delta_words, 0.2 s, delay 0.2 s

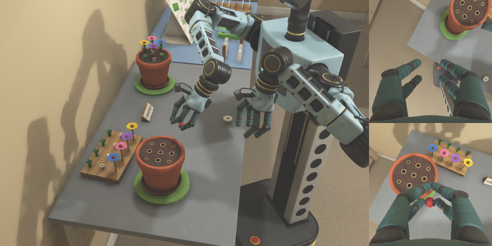R -18 801 1003, -56 82 -10, -19 -1 98, 0, tips 18 -5 131, 19 9 131, -19 16 131, -19 -19 131. L 189 708 857, -25 97 -8, -34 -1 94, 35, tips 19 26 131, 19 -26 131, -19 -26 131, -19 26 131. Base. Camera 1038, 0 63 78, 100 0 0

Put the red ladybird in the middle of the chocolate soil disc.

R left 62 down 24 near 71 tipnear 1 ccw 18t500501500i500498499m500499499r500501500 L right 0 open 1t500500500i500500500m500500500r500500500 B500500500
